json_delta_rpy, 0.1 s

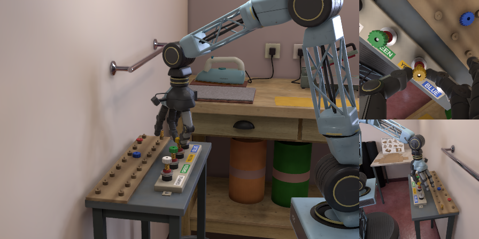R 522 -266 82, 0 0 -100, 52 -85 0, 20, tips 0 -23 175, 30 98 176, 0 21 178, -30 99 175. Camera 495 1294 607, 2 -96 -28, -100 -2 0

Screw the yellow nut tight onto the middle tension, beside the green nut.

{"arm": {"rotation": {"roll": -0.1, "pitch": 0.1, "yaw": -0.4}, "grip": 0.04, "ring": {"ring_x": 0.0, "ring_y": -2.3, "ring_z": 1.4}}}
